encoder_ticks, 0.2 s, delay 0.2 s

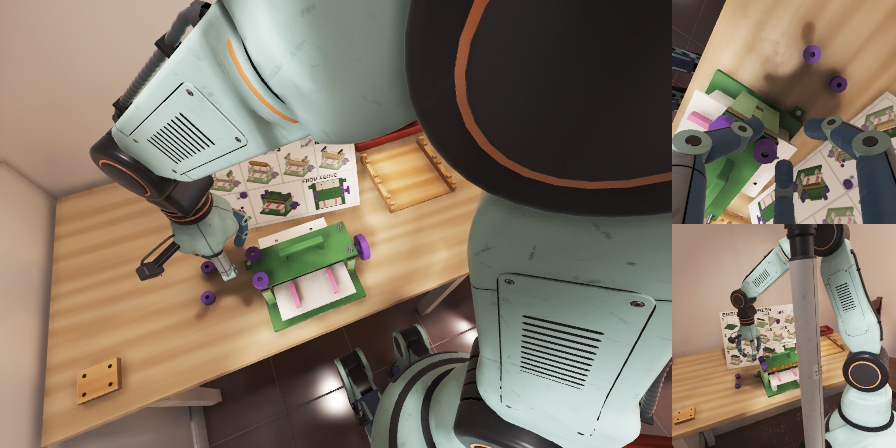R joints -41 10 111 -9 51 42, 313 277 157, 0 0 -100, 100 8 0, 42, tips 0 -29 147, 25 14 147, -25 15 146. Torso joints 189. Base. Head -22 60. Camera 39 184 642, 46 -19 -87, -37 -93 0
1579,2165,3309,1944,2627,2525,42,0,-29,147,25,14,147,-25,15,146,189,0,0,2048,1798,2731

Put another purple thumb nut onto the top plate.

1519,2299,3249,1925,2563,2175,43,0,-29,147,25,15,147,-26,15,146,189,0,0,2048,1799,2730
